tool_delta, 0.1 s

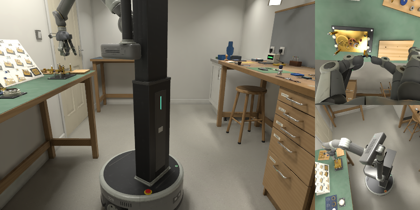R -693 99 1576, 0 100 1, 0 -1 100, 18, tips 0 -22 158, 30 116 164, 0 19 160, -30 116 164. Base. Camera 1130, 0 30 96, 100 0 0

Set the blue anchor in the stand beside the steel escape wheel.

R508484495500500538496t500501499i500500500m500497499r500500500
